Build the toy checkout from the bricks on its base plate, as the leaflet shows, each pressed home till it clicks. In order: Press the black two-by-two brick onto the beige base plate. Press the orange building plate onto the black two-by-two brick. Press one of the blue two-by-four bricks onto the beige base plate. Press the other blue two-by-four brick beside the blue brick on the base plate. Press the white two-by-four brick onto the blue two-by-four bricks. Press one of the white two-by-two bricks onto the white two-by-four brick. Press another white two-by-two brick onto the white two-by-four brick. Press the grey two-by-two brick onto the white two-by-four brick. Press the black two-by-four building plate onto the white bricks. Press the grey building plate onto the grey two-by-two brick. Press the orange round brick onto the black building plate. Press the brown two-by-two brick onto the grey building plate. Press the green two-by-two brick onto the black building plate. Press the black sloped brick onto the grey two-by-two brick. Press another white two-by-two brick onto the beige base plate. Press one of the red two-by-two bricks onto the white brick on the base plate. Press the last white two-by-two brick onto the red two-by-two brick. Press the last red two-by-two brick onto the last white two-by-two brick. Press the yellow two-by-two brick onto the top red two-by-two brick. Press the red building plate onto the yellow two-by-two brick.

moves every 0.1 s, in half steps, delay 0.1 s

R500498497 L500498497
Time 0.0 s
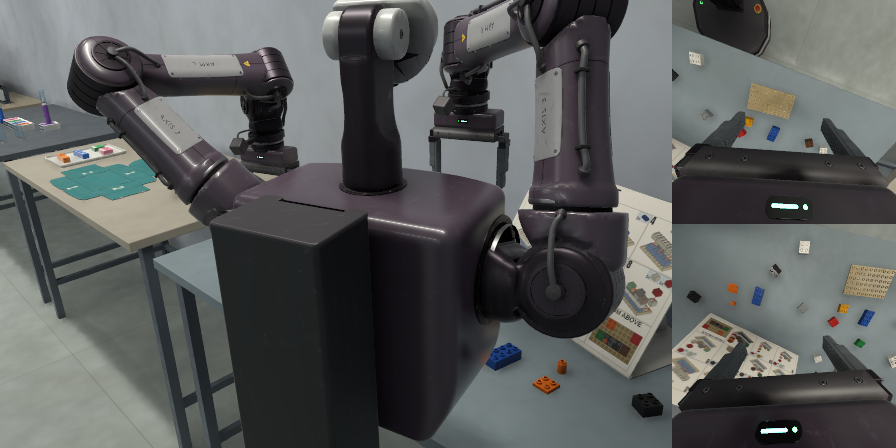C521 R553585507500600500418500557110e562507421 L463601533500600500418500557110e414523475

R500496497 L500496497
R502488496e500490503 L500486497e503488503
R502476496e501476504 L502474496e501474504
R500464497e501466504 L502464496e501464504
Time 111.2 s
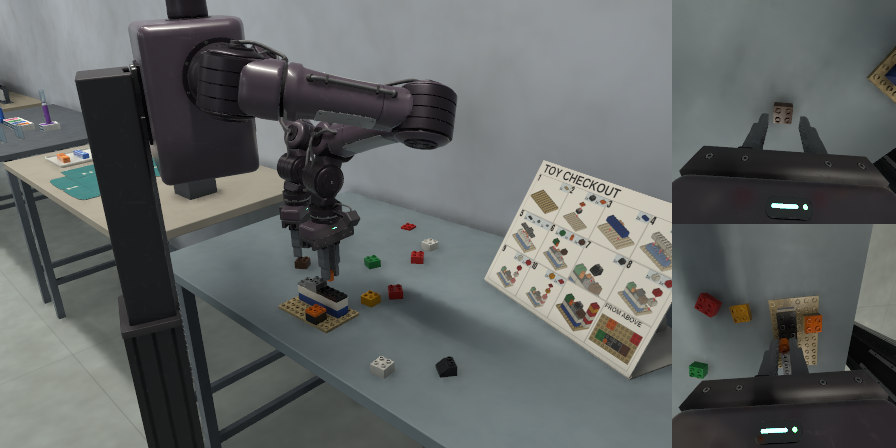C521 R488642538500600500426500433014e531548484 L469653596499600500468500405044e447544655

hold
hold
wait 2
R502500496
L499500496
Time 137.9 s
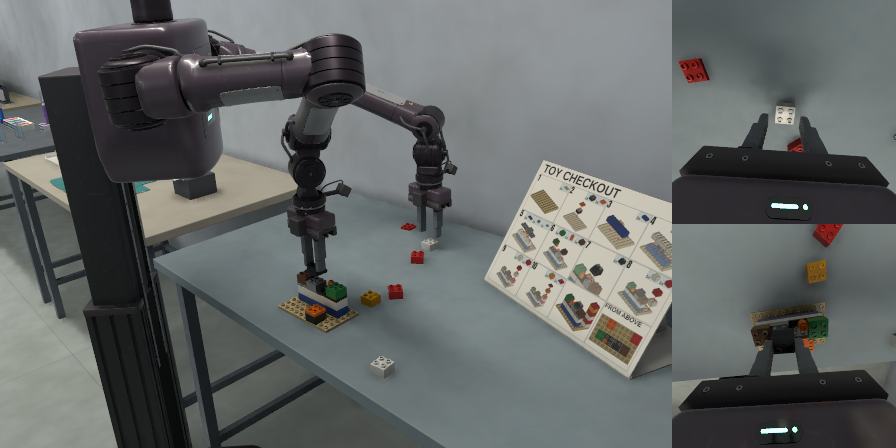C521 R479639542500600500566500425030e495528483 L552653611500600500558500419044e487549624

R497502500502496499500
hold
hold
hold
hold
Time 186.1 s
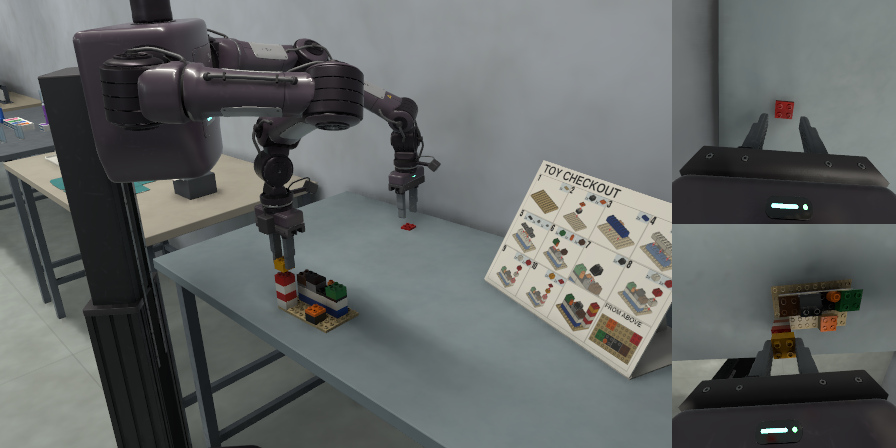C521 R462637544500600500568500426030e495539485 L542653648500600500434500425044e478541642

hold
hold
hold
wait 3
R500506500 L497516497
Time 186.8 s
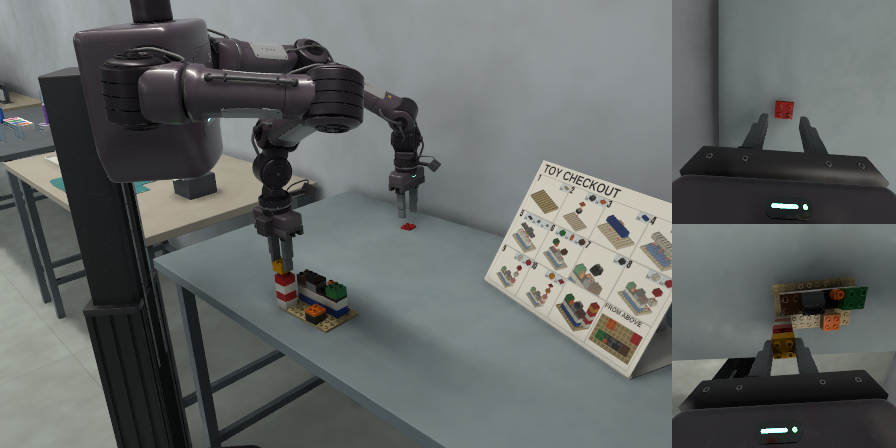C521 R462637544500600500568500426030e495539485 L542653648500600500434500425044e478541642

R500510503499500498500 L497536497500502500500
R498508501 L497540497
R499506498 L499532498
R497504497 L496518498
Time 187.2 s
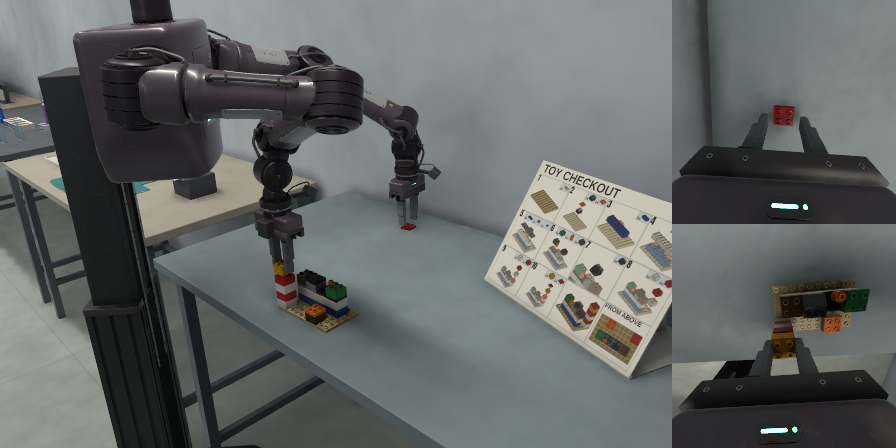C521 R463639544500600500568499426030e495540486 L542659648500600500433500425044e480546638

R497504497 L496506498
hold
L496498498
hold
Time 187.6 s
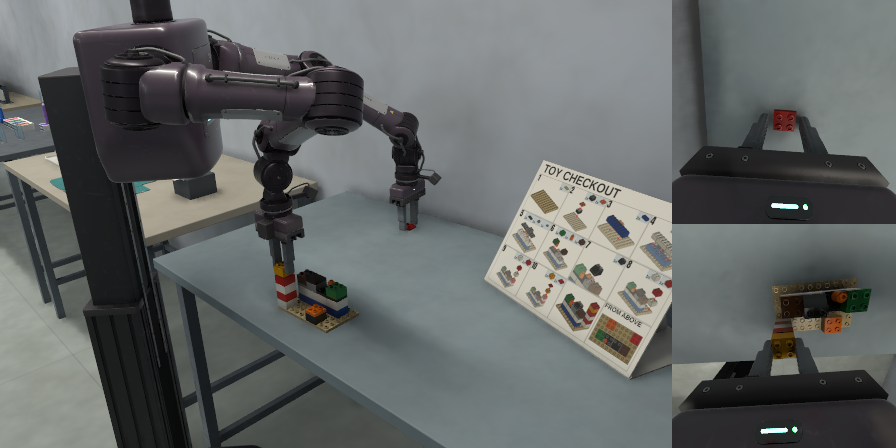C521 R463640544500600500568500426030e495540486 L542662648500600500433500425044e480549637

hold
hold
R497516497
R497526497
R497522497
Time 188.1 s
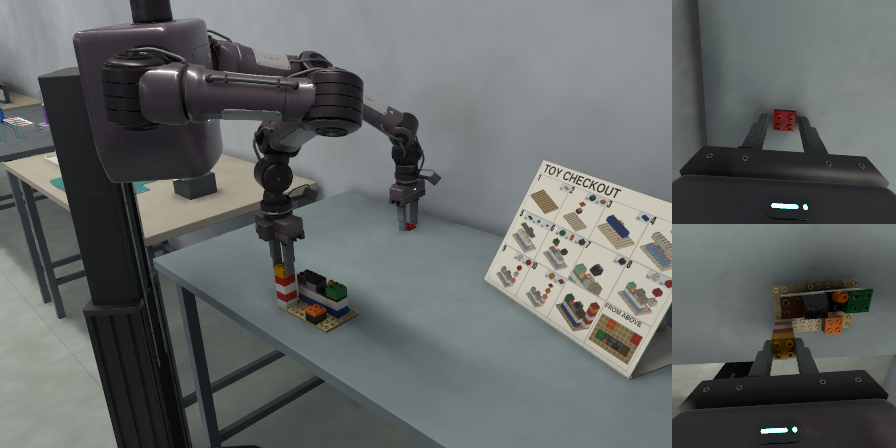C521 R463640544500600500568500426030e495541486 L542662648500600500433500425044e480549637

hold
R497512497
R497504497
R497502497
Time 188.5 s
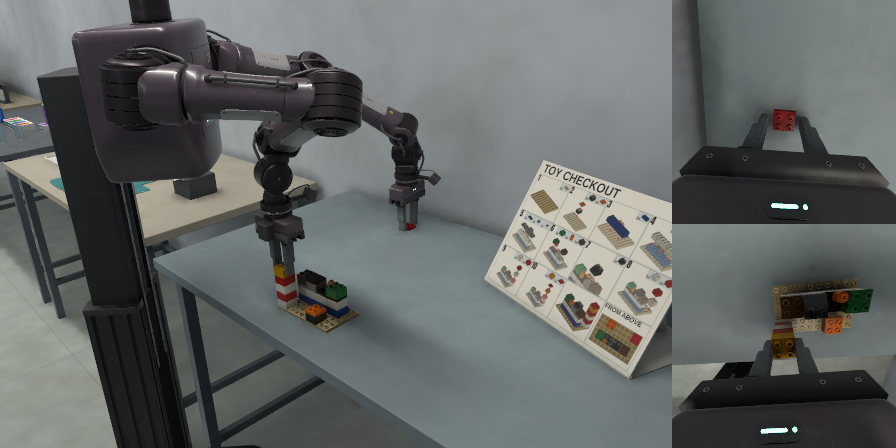C521 R463640544500600500568500426030e495541486 L542663648500600500433500425044e480549636

hold
hold
hold
R497500497500500500514 L497498497500500500460
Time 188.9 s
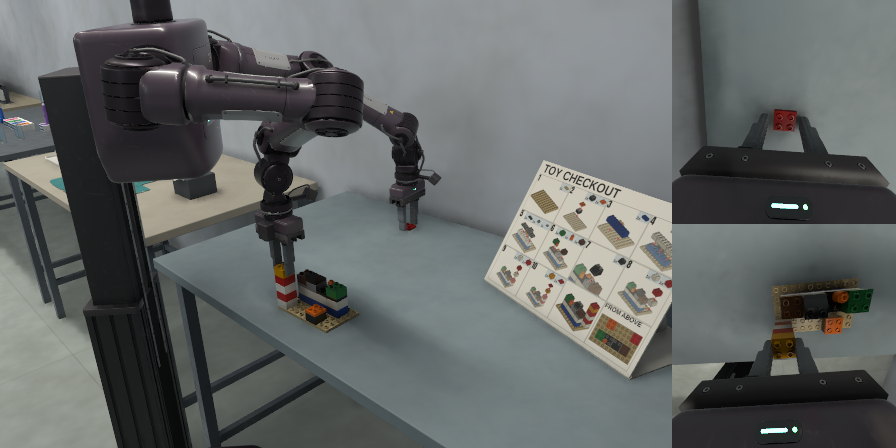C521 R463640544500600500568500426030e495541486 L542662648500600500433500425044e480549637

L497498497500500500460
L495496497500500500460
L496496498
L496498498500500500469
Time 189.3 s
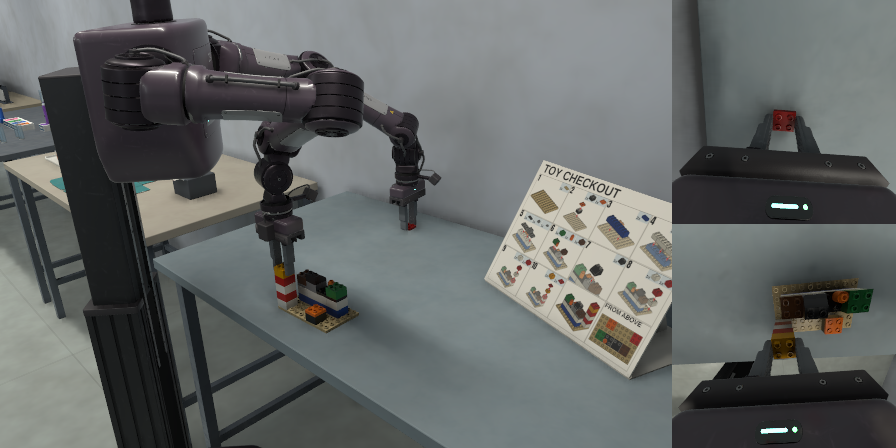C521 R463641544500600500568500426036e495541486 L542662648500600500433500425031e480549637

R497500500
R497496500 L496492498
R499476498 L496472498
R500456497 L495450494
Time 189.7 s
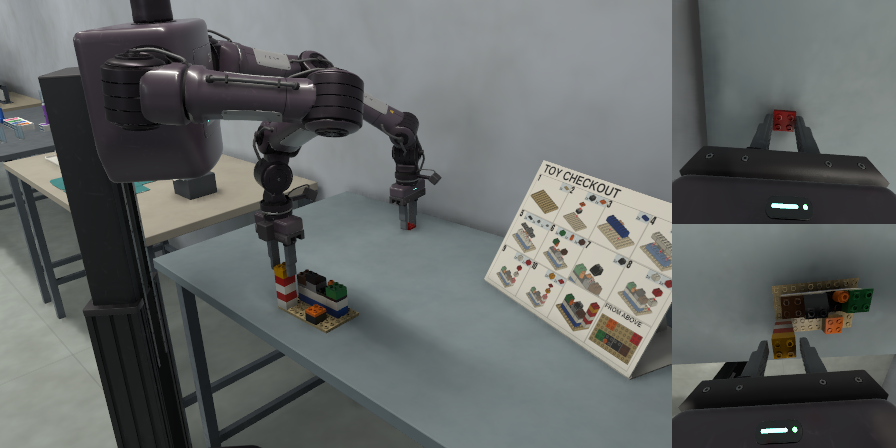C521 R463640544500600500568500426044e495541486 L542661648500600500433500426031e480548637

R507456486500506500500 L483444480
R522468473500514500500 L467450462
R546488453500526500500 L450458435500502500500
R567506434500536500500 L433466413
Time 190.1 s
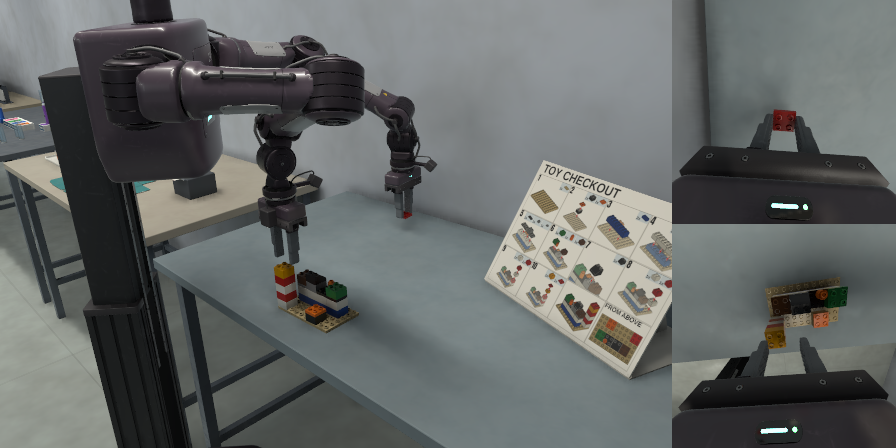C521 R467632541500600500562500422044e495535481 L538650643501600500433500426031e476539645

R581520423500544500500 L424472399498504501500
R586526419502546499500e476498407 L422476396
R587528417500546500500e474496417 L420478397500502500500
R584528420500546500500 L418480399501502502500
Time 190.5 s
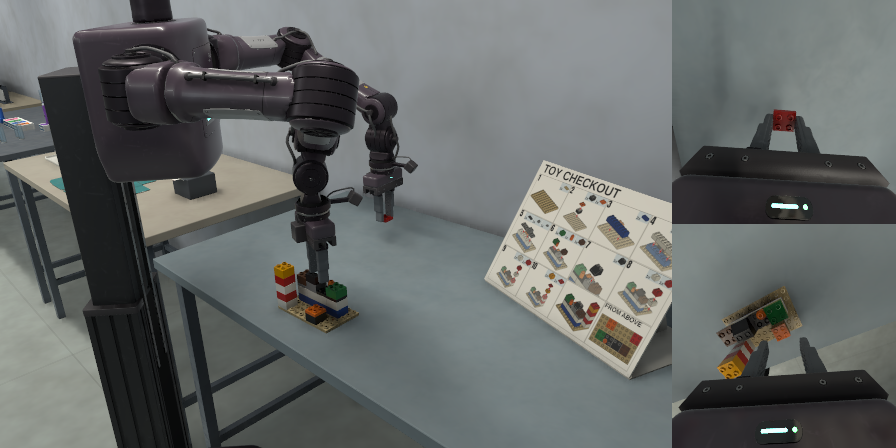C521 R485636524500600500533500405044e492534460 L522645621501600500432500427031e468534653

R574526429500544500500 L420480397498504501500
R564522440499540498500 L420480397498504501500
R548514454499528498500 L420480397
R531510468502516499500 L420480397500502500500
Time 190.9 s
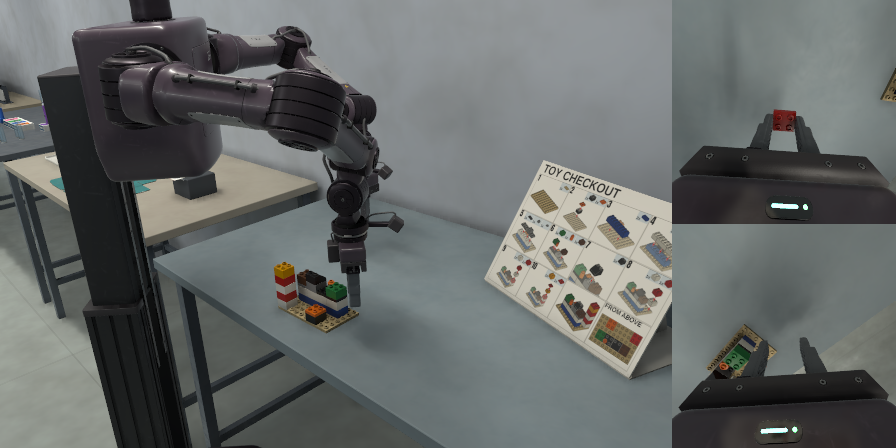C521 R501642509500600500501500400044e486535448 L504640599500600500430500428031e468534653

R515504484502508499500 L420480400500504500500e543504455
L421478399e551504440
R497498500499500498500 L421478399501502502500
L421480399
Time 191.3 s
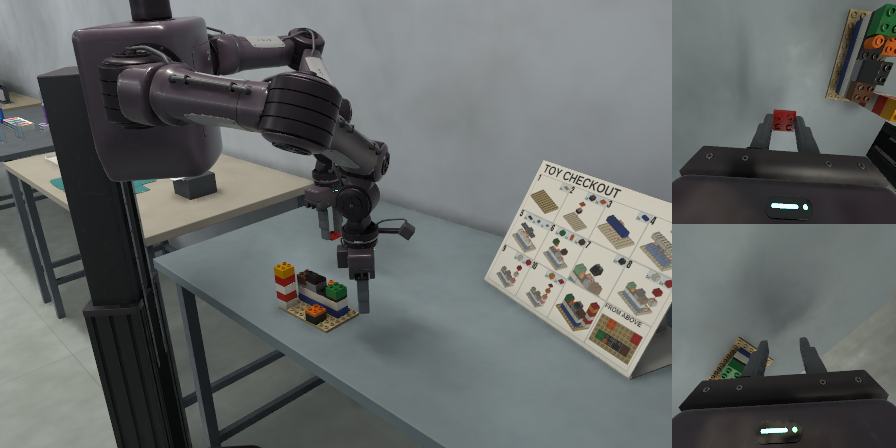C521 R504643506500600500496500400044e485536445 L485635573500600500428501430031e480535640

L421482399498502501500e557504401
L423482400498504501500e554492385
L430486412e543484381
L439494426500502500500e531484392
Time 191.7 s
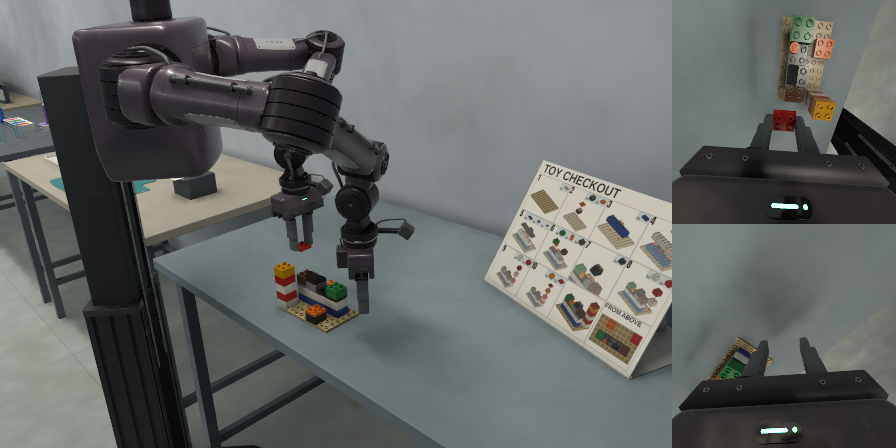C521 R504643506500600500496500400044e485536445 L471632554500600500427500432031e490536622

L459506449e515498422
L475514471
L487510488
hold
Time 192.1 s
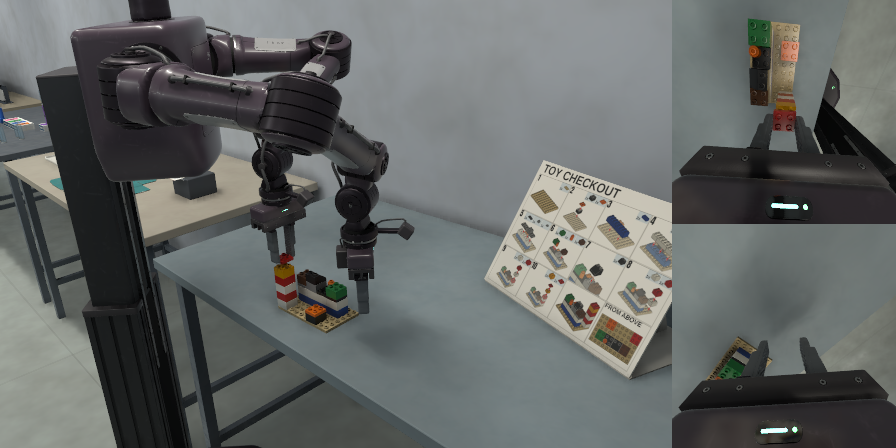C521 R504643506500600500496500400044e485536445 L463634544500600500427500432031e494535604

hold
hold
hold
hold
hold
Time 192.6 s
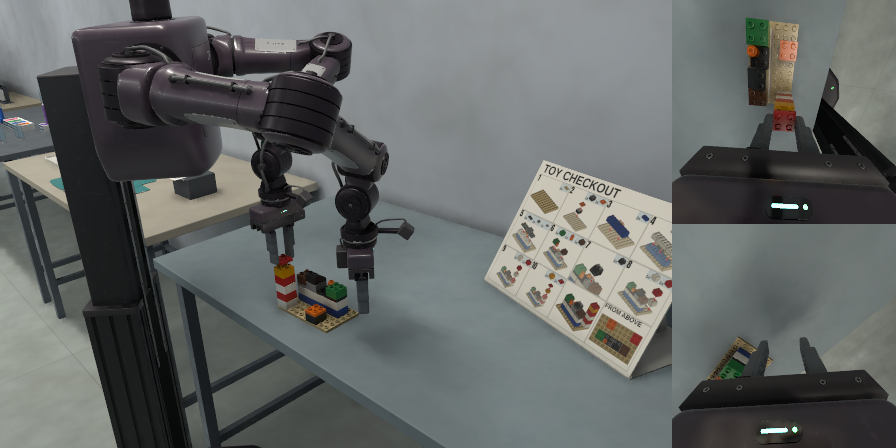C521 R504643506500600500496500400044e485536445 L462634544500600500427500432031e494535603

R498498504 L500500506
hold
R498498504
L498500501
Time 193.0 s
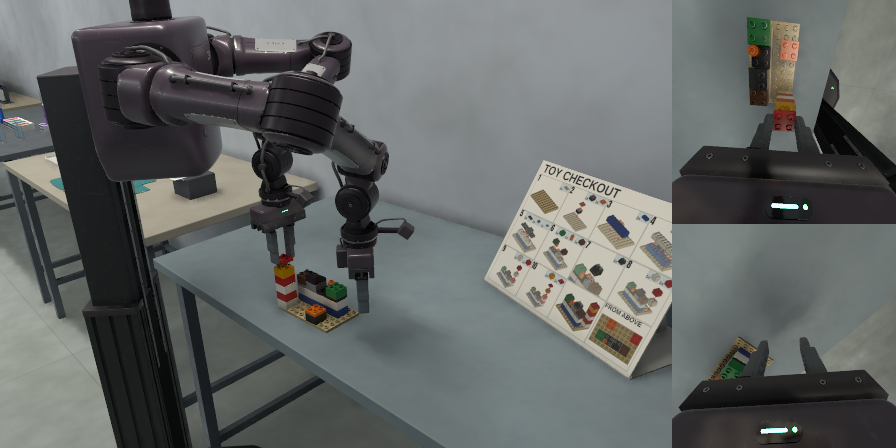C521 R504643506500600500496500400044e485536446 L463634544500600500427500432031e494535604

hold
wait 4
L497504500
L496510498
L496510498
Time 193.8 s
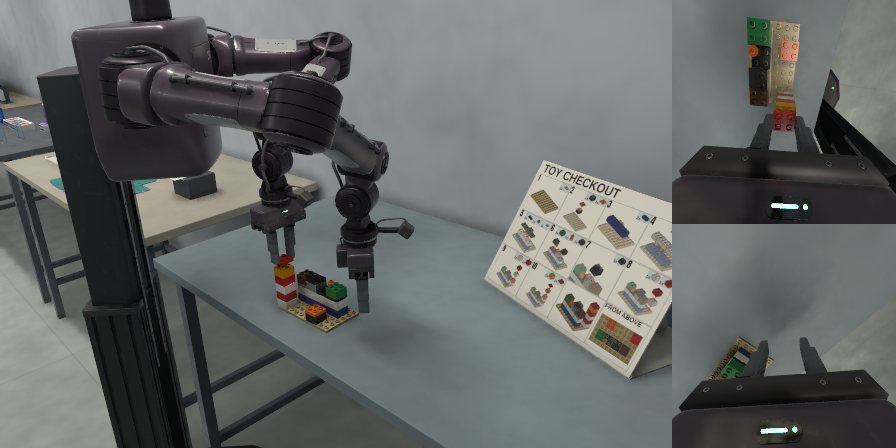C521 R504643506500600500496500400044e485536446 L463634544500600500427500432031e494536604

L497506500
hold
L498504501
hold
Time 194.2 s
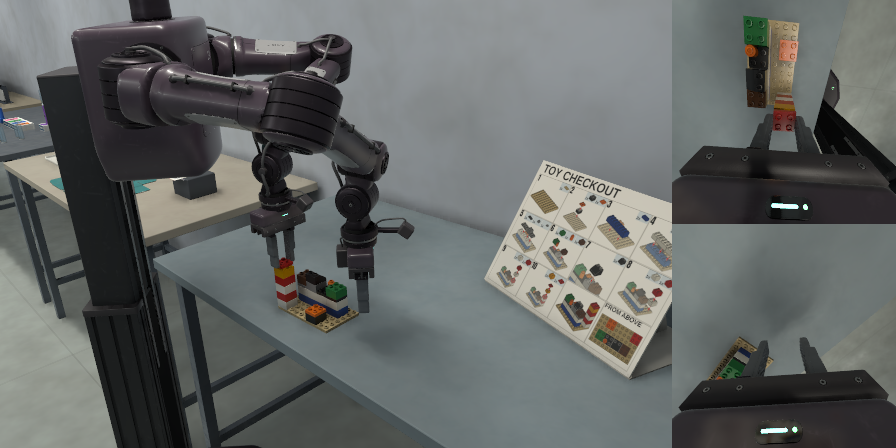C521 R504643506500600500496500400044e485536446 L463636544500600500426500432031e494537603

hold
hold
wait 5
L498498501
L498494501
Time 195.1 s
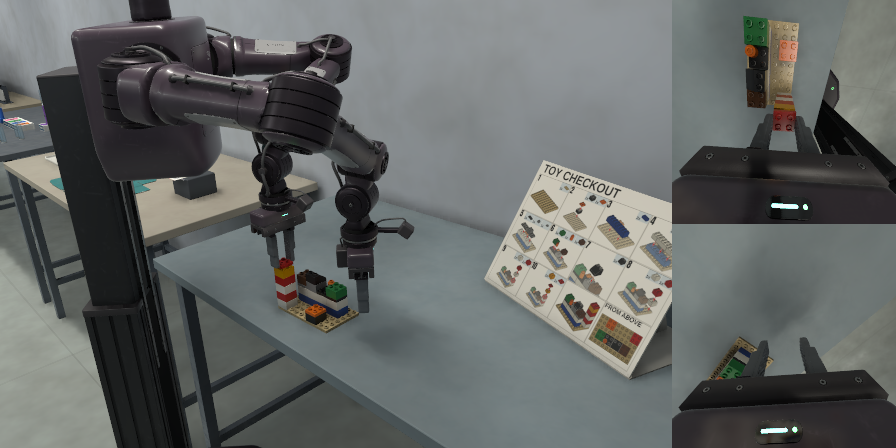C521 R504643506500600500496500400044e485536446 L463636544500600500427500432031e494537603

L498494501
L498498501
L498502501
L497504503500502500500
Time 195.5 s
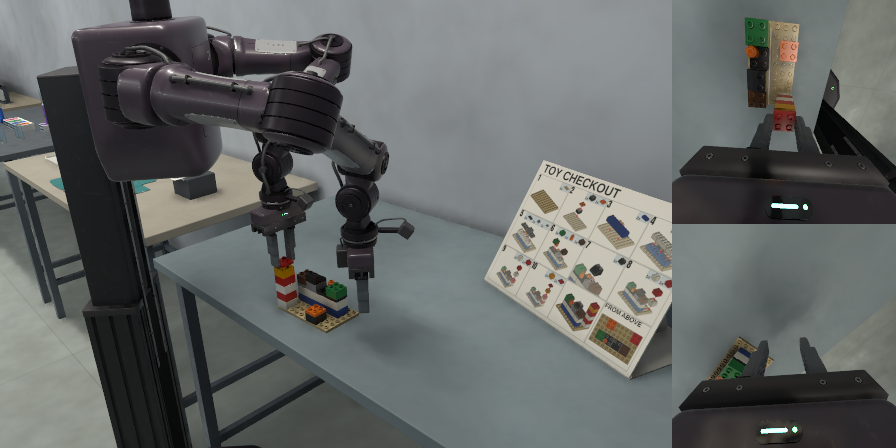C521 R504643506500600500496500400044e485536446 L463635544500600500427500432031e494536603

L497504503
L498504501
hold
hold
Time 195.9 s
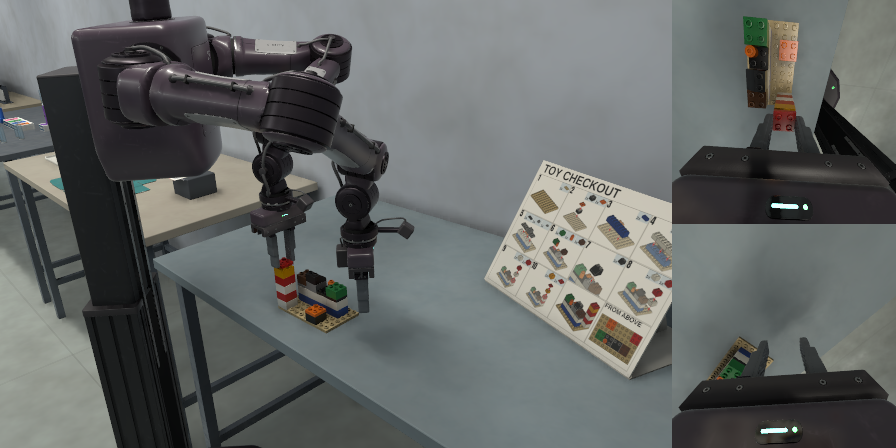C521 R504643506500600500496500400044e485536446 L463636544500600500426500433031e494537603

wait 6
L498498501
L497494500
L497494500
L497498500
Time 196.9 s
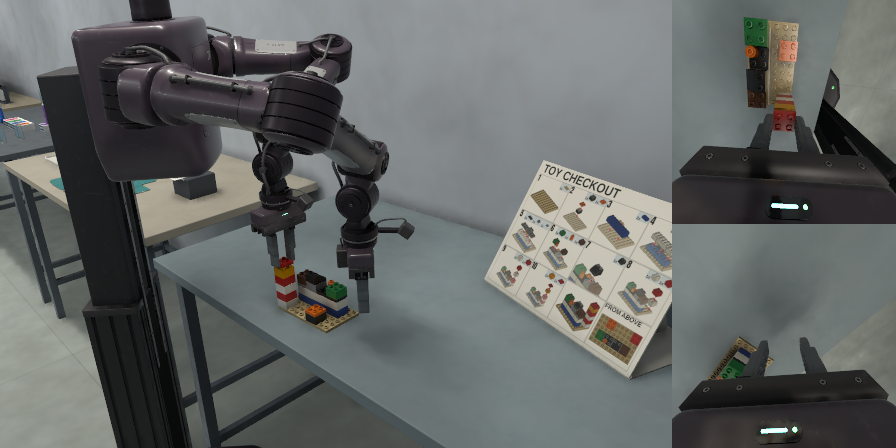C521 R504643506500600500496500400044e485536446 L463635544500600500426500433031e494537603

L498502501
L497504503
L497504503
L498504501
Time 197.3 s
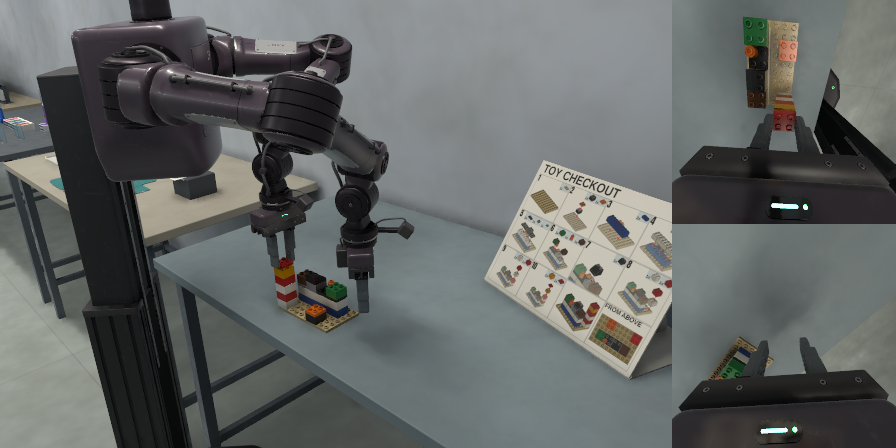C521 R504643506500600500496500400044e485536446 L463636544500600500426500433031e494537603

hold
hold
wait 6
L498498501
L498494501
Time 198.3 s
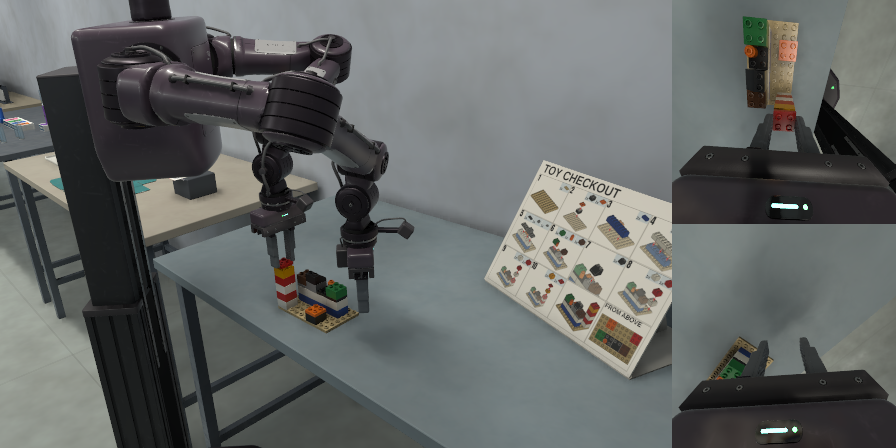C521 R504643506500600500496500400044e485536446 L463636544500600500426500433031e494537603

hold
hold
L498502501
L498504501
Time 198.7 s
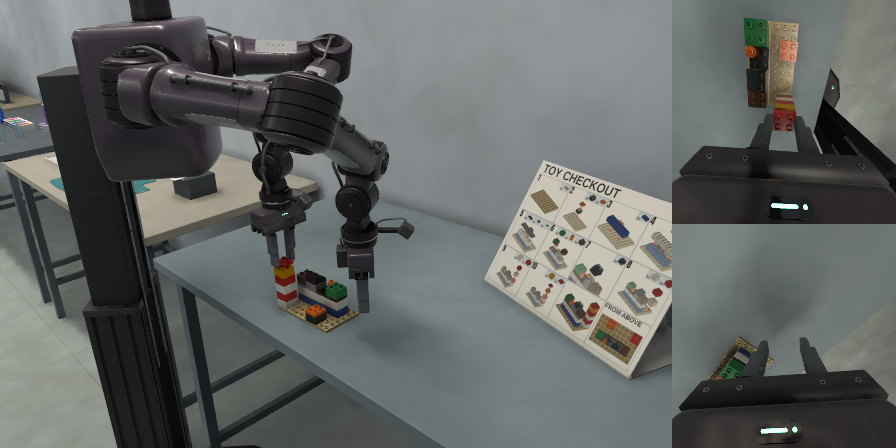C521 R504643506500600500496500400044e485536446 L463635544500600500426500433031e494536603

L498504501
L497504500
hold
hold
hold
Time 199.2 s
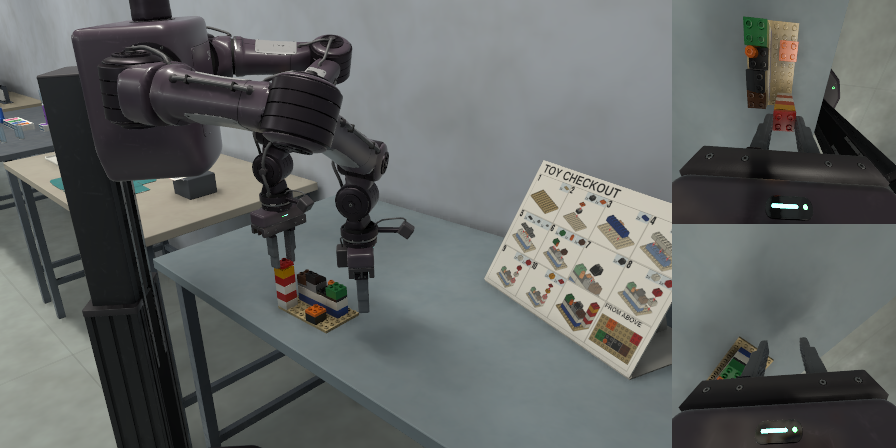C521 R504643506500600500496500400044e485536446 L463636544500600500426500433031e494537603

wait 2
L498514501
L498526501
L498522501
L498516501
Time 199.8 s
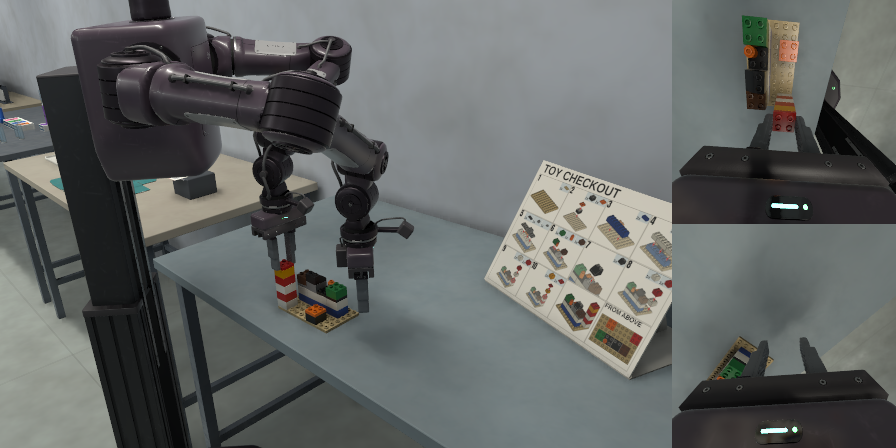C521 R504642507501600500496500400044e485536446 L463637544500600500426500433031e494538603

L498508501
L497498503
L497496503
hold
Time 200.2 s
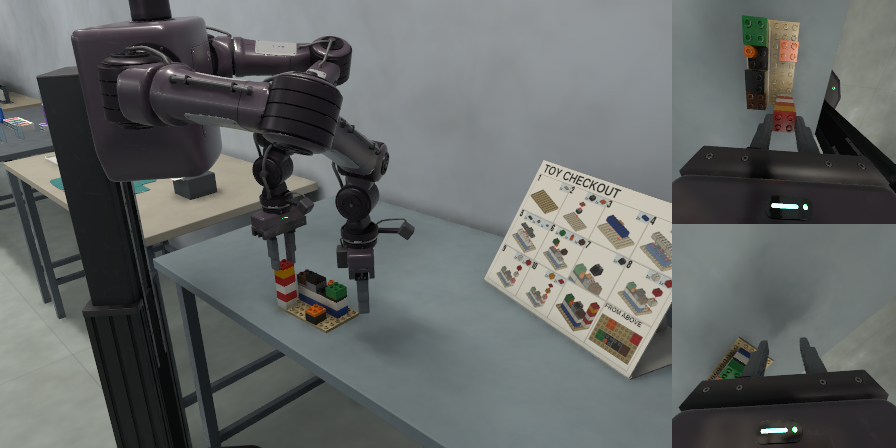C521 R504643506500600500496500400044e485536446 L463637544500600500426500433031e494538603

hold
hold
hold
hold
R498500501 L500498500500500497513
